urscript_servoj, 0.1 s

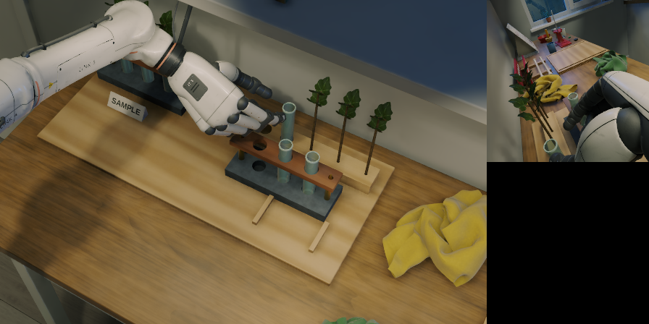R joints 16 34 77 -88 86 144, 684 -422 163, 46 -62 -64, -80 -60 0, 23, tips 22 36 176, 22 98 178, 9 62 105, -14 57 94, -30 55 84. Torso joints 428. Camera -172 -603 1194, 56 15 -81, 26 -97 0
servoj([0.2790, 0.5932, 1.3520, -1.5401, 1.4943, 2.5088])
rq_move(212)
set_thumb([0.022, 0.036, 0.176])
set_index([0.022, 0.098, 0.178])
set_middle([0.009, 0.062, 0.105])
set_ring([-0.014, 0.057, 0.094])
set_little([-0.030, 0.055, 0.084])
set_torso([0.428])

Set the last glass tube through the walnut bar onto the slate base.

servoj([0.2792, 0.5952, 1.3489, -1.5397, 1.4931, 2.5083])
rq_move(211)
set_thumb([0.021, 0.036, 0.176])
set_middle([0.009, 0.062, 0.106])
set_ring([-0.014, 0.057, 0.093])
